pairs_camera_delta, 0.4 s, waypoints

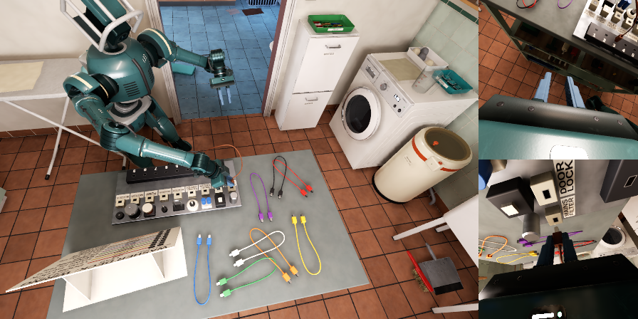R -37 97 994, 51 40 76, -17 -82 54, 17. L -68 -289 1140, 17 91 38, -92 28 -27, 28. Base. Camera 968, 6 -57 -82

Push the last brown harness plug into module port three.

R: position x=-3 y=+13 z=+17 grip=-17 | L: position x=+0 y=+0 z=+0 | base forward=+0 left=+0 turn_left=+0.0
